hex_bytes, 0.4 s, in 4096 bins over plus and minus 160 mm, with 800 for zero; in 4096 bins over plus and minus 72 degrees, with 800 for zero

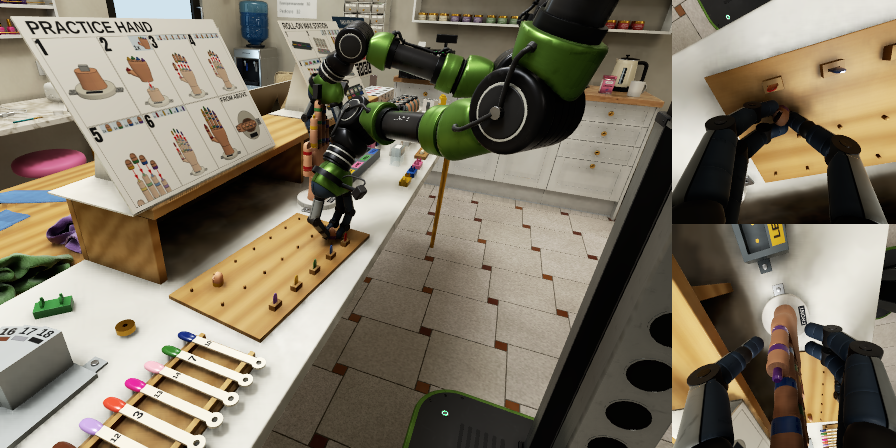R -18 271 976, 0 100 -1, 86 0 -51, 45, tips 0 -31 146, 12 31 147, -12 31 147. L 4 403 737, 0 100 0, -76 0 -64, 2, tips 0 11 144, 12 -14 147, -12 -2 144. Base. Camera 433, 2 46 89, 100 -4 0

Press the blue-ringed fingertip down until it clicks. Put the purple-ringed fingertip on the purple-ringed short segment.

88D7E17277FA7F9833A4E80080080080080080080080080076779B4D1802800883FFA8007E07F48008327E5800800800800800800
